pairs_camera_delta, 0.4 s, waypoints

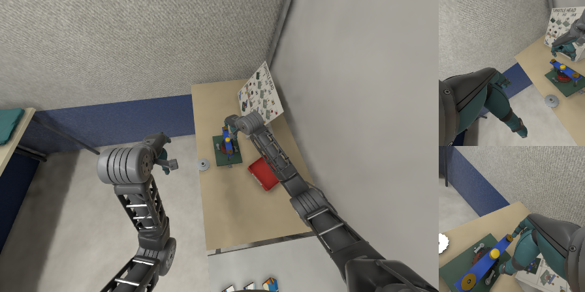R 58 -76 770, 0 45 89, -46 -79 40, 48, tips 15 2 124, 15 87 125, 6 44 74, -10 40 66. L -182 33 510, 0 46 89, 15 88 -45, 96, tips 15 12 123, 21 -106 124, 4 -106 125, -13 -107 122. Base. Head -9 63. Camera 849, 0 -46 -89

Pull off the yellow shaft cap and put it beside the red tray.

R: position x=-3 y=+10 z=+11 grip=-19 thumb thumb_x=+0 thumb_y=+19 thumb_z=-1 index index_x=+1 index_y=-20 index_z=-2 middle middle_x=+0 middle_y=+0 middle_z=-1 ring ring_x=+0 ring_y=+0 ring_z=-1 | L: position x=+0 y=+0 z=+0 | base forward=+0 left=+0 turn_left=+0.0 | head pan=+0.0 tilt=-0.1
